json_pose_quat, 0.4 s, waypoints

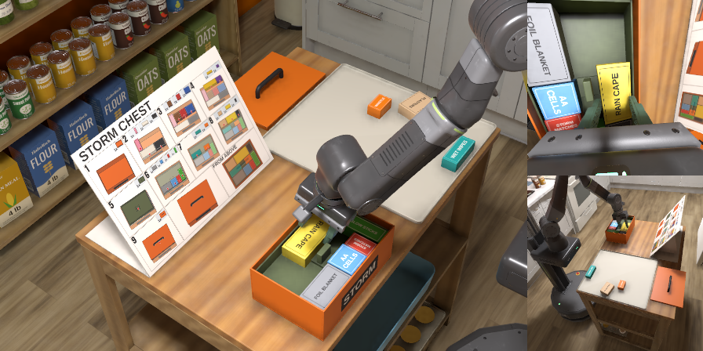R 484 298 98, 24 -1 -97, 97 -1 24, 50. Camera -39 1092 1215, 44 -54 -71, -80 -60 -4
{"arm": {"position": [0.484, 0.298, 0.098], "rotation": [0.090, 0.705, 0.698, 0.085], "gripper": 0.050}}

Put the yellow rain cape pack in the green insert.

{"arm": {"position": [0.488, 0.298, 0.098]}}
